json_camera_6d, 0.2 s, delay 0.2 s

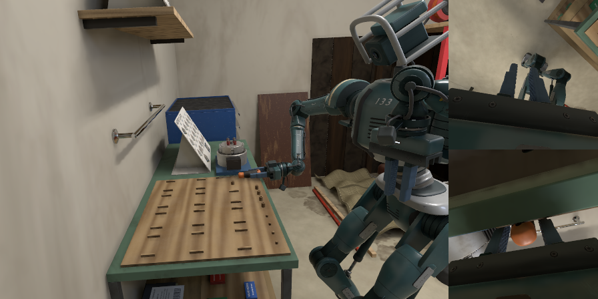R 125 108 1313, -99 12 -2, 5 30 -95, 48. L 341 83 572, 6 95 30, -44 -25 86, 21. Base. Camera 536, -5 -95 -30
{"right": {"position": [0.125, 0.108, 1.313], "rotation": [0.111, 0.948, 0.300, 0.052, 0.296, -0.954], "gripper": 0.048}, "left": {"position": [0.341, 0.083, 0.572], "rotation": [-0.894, 0.183, -0.410, -0.445, -0.248, 0.861], "gripper": 0.021}, "base": [0.000, 0.000, 0.000]}

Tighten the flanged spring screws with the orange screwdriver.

{"right": {"position": [0.125, 0.109, 1.313], "rotation": [0.111, 0.947, 0.300, 0.052, 0.296, -0.954], "gripper": 0.034}, "left": {"position": [0.341, 0.083, 0.572], "rotation": [-0.894, 0.183, -0.410, -0.445, -0.248, 0.861], "gripper": 0.021}, "base": [0.000, 0.000, 0.000]}
